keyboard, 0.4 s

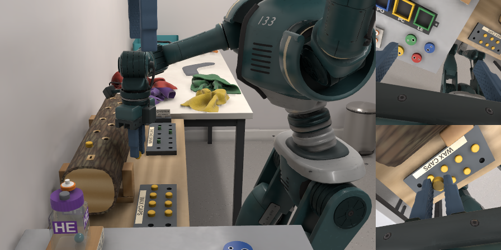R -122 408 957, -1 100 -1, 38 1 92, 17. L -66 88 627, 0 100 0, -24 0 97, 110. Base. Camera 571, 0 34 94, 100 0 0

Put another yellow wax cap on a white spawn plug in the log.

R> a53 r26 w67 x9
